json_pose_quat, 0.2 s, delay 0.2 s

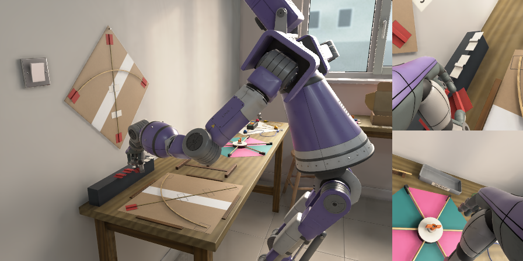R 335 -484 195, 0 0 -100, 89 -45 0, 96, tips 15 -12 123, 21 106 124, 4 106 125, -13 107 122. L 594 196 83, -1 1 -100, -84 54 1, 20, tips 16 -21 107, 17 -70 108, 7 -43 67, -10 -41 60. Base. Camera -157 1078 561, 46 -85 -27, -88 -47 -2
{"right": {"position": [0.335, -0.484, 0.195], "rotation": [0.001, 0.851, 0.525, 0.001], "gripper": 0.096, "thumb": [0.015, -0.012, 0.123], "index": [0.021, 0.106, 0.124], "middle": [0.004, 0.106, 0.125], "ring": [-0.013, 0.107, 0.122]}, "left": {"position": [0.594, 0.196, 0.083], "rotation": [0.001, -0.479, 0.878, 0.006], "gripper": 0.020, "thumb": [0.016, -0.021, 0.107], "index": [0.017, -0.070, 0.108], "middle": [0.007, -0.043, 0.067], "ring": [-0.010, -0.041, 0.060]}, "base": [0.000, 0.000, 0.000]}

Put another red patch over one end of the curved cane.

{"left": {"position": [0.574, 0.116, 0.062], "rotation": [0.001, -0.263, 0.965, 0.009], "gripper": 0.017, "thumb": [0.016, -0.023, 0.106], "index": [0.017, -0.067, 0.107]}}
